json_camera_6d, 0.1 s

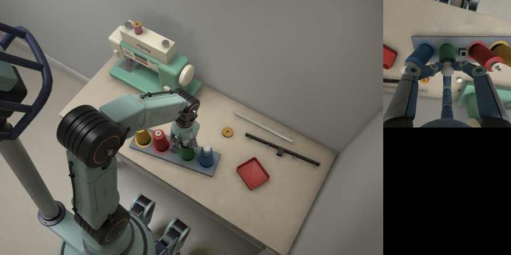R -19 47 1201, 2 46 89, -63 -69 37, 19, tips 0 -18 145, 16 9 145, -14 8 145. Base. Camera 1230, -3 -46 -89
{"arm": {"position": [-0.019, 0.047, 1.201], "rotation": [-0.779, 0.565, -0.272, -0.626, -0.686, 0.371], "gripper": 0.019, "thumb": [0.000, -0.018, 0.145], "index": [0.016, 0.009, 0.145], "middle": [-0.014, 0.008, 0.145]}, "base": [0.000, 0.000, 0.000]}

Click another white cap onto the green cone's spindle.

{"arm": {"position": [-0.019, 0.046, 1.199], "rotation": [-0.780, 0.564, -0.271, -0.625, -0.686, 0.371], "gripper": 0.007, "thumb": [0.000, -0.017, 0.145], "index": [0.015, 0.009, 0.145], "middle": [-0.013, 0.008, 0.145]}, "base": [0.000, 0.000, 0.000]}
